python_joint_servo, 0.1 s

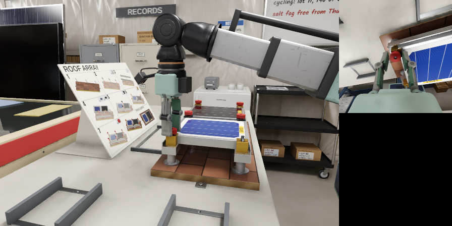R joints -97 106 89 89 0 -106 -168, -27 609 992, 0 0 -100, 100 -8 0, 34. Torso joints 557. Base. Camera -542 378 1157, 89 41 -22, 42 -91 0
arm.servo_j([-1.697, 1.845, 0.089, 0.089, -0.001, -1.848, -2.937])
arm.gripper.move(0.034)
torso.move(0.557)
base.move(0.000, 0.000, 0.000)

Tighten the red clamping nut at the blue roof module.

arm.gripper.move(0.020)
